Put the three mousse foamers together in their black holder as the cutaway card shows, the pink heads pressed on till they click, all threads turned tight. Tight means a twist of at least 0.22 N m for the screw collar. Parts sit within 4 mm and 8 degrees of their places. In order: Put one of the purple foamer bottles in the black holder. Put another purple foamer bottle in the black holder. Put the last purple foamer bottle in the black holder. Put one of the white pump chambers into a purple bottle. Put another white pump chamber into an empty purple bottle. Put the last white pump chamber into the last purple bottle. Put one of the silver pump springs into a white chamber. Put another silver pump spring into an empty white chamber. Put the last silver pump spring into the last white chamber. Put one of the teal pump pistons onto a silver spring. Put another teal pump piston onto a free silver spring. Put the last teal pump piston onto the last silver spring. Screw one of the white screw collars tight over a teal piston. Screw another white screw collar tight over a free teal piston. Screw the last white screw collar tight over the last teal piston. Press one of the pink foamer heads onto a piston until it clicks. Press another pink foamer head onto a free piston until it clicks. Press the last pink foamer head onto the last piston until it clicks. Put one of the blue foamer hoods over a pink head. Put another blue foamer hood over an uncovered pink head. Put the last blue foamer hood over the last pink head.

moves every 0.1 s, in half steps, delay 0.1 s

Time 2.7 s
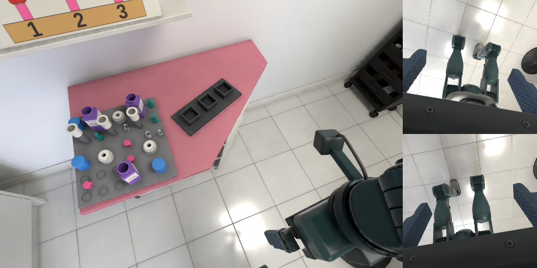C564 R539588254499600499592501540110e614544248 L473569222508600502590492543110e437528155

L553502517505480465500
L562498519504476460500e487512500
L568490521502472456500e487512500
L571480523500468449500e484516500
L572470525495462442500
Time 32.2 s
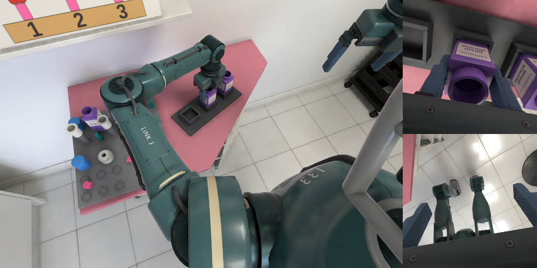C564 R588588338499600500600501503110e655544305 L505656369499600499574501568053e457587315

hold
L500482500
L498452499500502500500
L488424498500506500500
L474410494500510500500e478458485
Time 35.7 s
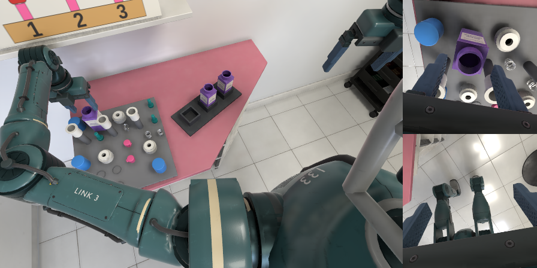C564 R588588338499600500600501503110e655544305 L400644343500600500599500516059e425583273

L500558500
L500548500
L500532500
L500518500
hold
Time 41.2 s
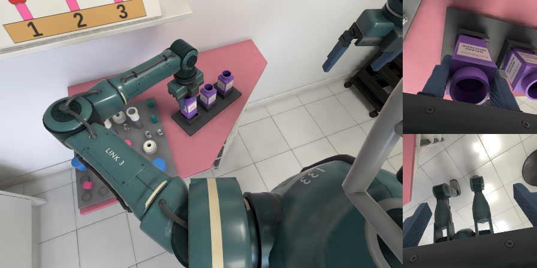C564 R588588338499600500600501503110e655544305 L487647353501600500574499567045e438583298

L500512500
L500512500
L500500500
hold
hold
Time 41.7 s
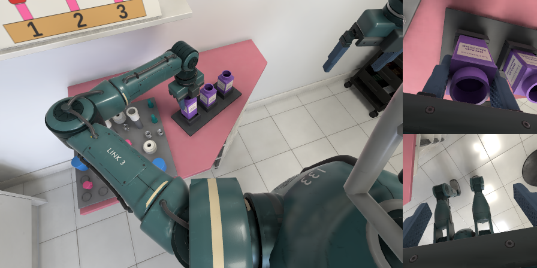C564 R588588338499600500600501503110e655544305 L487648353500600500574500567045e438584298

hold
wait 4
L500498500
L502496497
L505496494502500501500
L505500494
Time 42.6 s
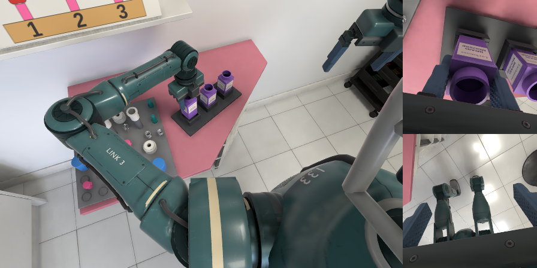C564 R588588338499600500600501503110e655544305 L487648353500600501574499567045e438584298

L504506495
L501510498
L500512500
L500512500
L500512500
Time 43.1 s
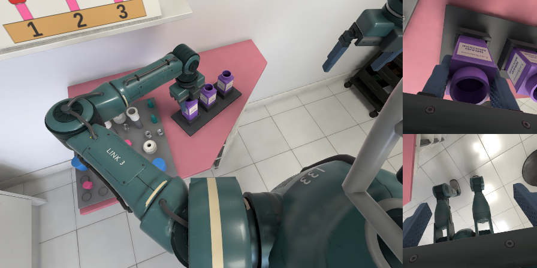C564 R588588338499600500600501503110e655544305 L488650352500600501574499567045e438584298

L500512500
L500512500
L500510500
L500510500
L500512500
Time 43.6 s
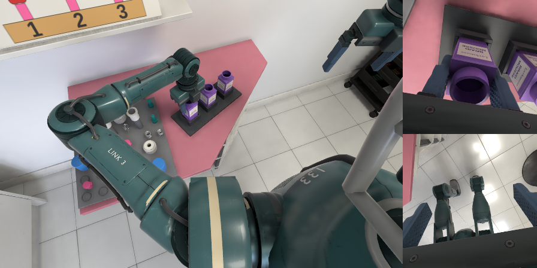C564 R588588338499600500600501503110e655544305 L488653352500600501574499567045e438585298

L500512500
L500512500
L500510500
L500510500
hold
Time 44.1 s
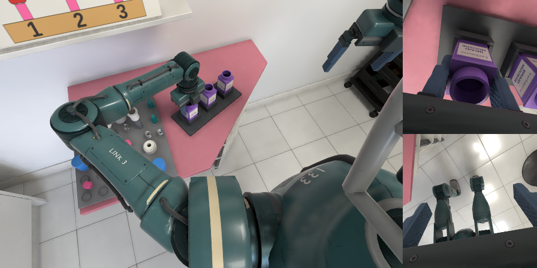C564 R588588338499600500600501503110e655544305 L488656352500600501574499567045e438587298

hold
L500500500
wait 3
L500500500500500500514
hold
hold
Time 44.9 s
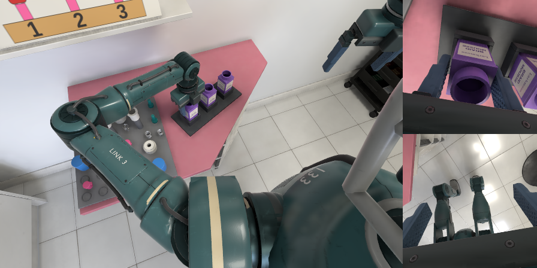C564 R588588338499600500600501503110e655544305 L488656352500600501574499567059e438587298

hold
hold
L500482500
L498454499500500500492
L490428497
L477416494
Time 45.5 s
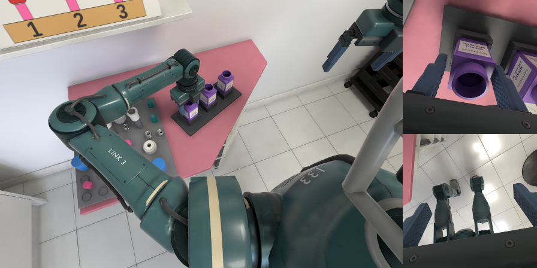C564 R588588338499600500600501503110e655544305 L488652352500600501574499567059e438585298

L453424491
L430446485
L413468481
L405484481498500499500e468496441
L403490481e471498441
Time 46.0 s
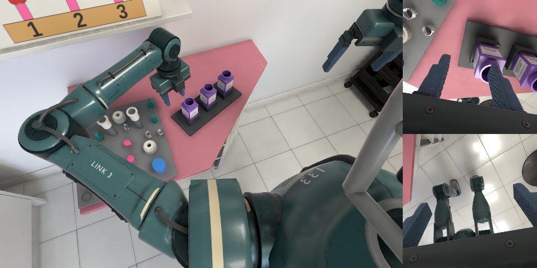C564 R588588338499600500600501503110e655544305 L471635349500600501574499567051e430581285

L401492480e475500444
L401494480499500502500e480498448
L401498480e483500453
L414506483
L433516485
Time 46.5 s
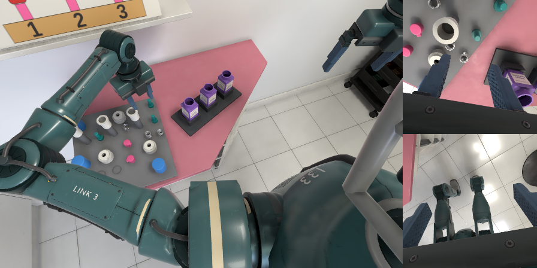C564 R588588338499600500600501503110e655544305 L448634344500600500574499567051e425581274

L458520492
L483518496
L497510500
hold
hold
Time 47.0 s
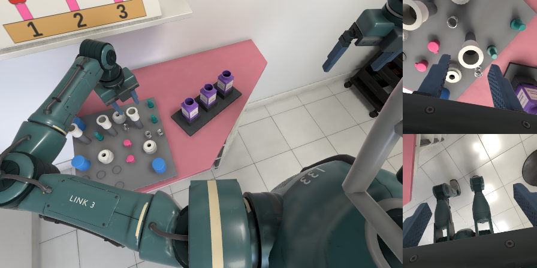C564 R588588338499600500600501503110e655544305 L439637342500600500574500567051e424582269

L500504500
L500514500
L502526501
L502534501
L500534500
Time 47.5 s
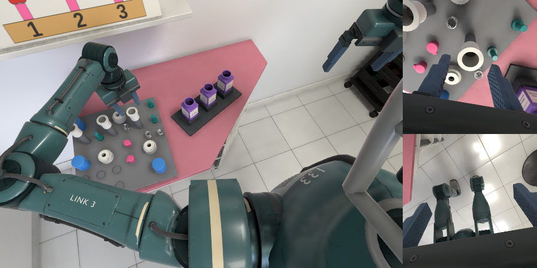C564 R588588338499600500600501503110e655544305 L439640342500600500574500567051e424582270

L500524500
L500514500
hold
L500502500
hold
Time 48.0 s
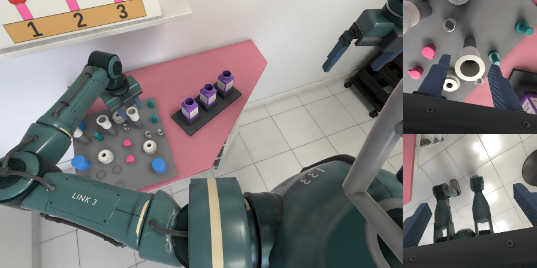C564 R588588338499600500600501503110e655544305 L439646342500600500574500567051e424584270

L500500500500500500482
hold
hold
hold
L500500500500500500493
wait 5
L500474500
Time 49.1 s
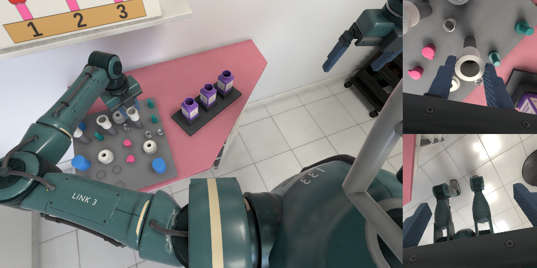C564 R588588338499600500600501503110e655544305 L439646342500600500574500567037e424584270

L500446500
L500416500
L504400501
L521398512
L545410523
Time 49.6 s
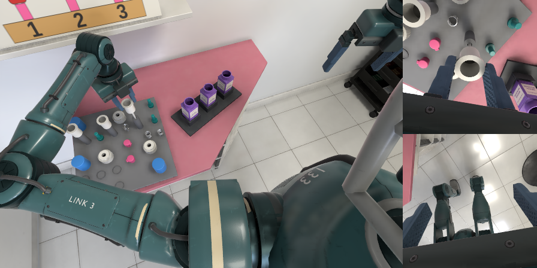C564 R588588338499600500600501503110e655544305 L439630342500600501574500567037e424581270

L571442536e522470559
L592472545
L601490550
L602496551
L601496553
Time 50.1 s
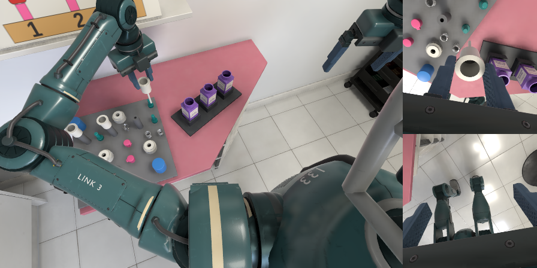C564 R588588338499600500600501503110e655544305 L458617352500600500574500567037e430575285

L604496552501500498500
L602496551
L601496550e563486568
L601496550e570484566
L602494551e578488565
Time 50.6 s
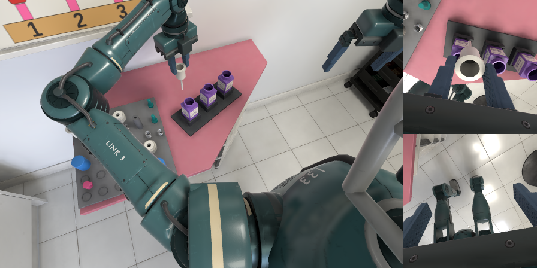C564 R588588338499600500600501503110e655544305 L484616365500600500574500567037e444573304

L602496551e583490559
L601496553
L600496551
L597502549
L577532538
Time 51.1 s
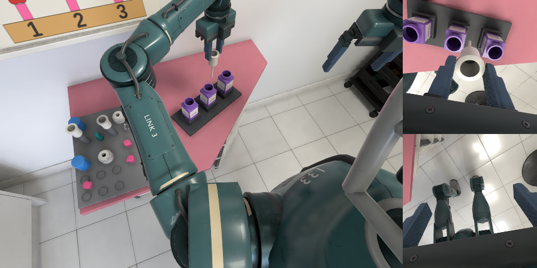C564 R588588338499600500600501503110e655544305 L511615379501600499574500567037e468570319

L551564526
L522582515
L506578505501500498500e499534504
L500550500e490518497
L498524499
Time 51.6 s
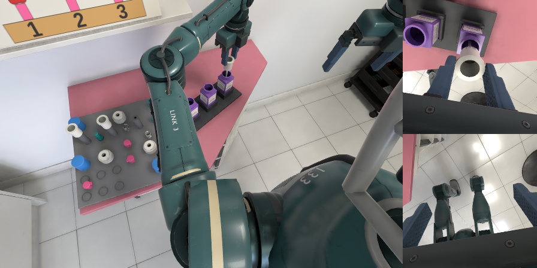C564 R588588338499600500600501503110e655544305 L523629385501600500574500567037e479577325

hold
hold
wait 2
L500500500
L502504501502500501500
L502508501
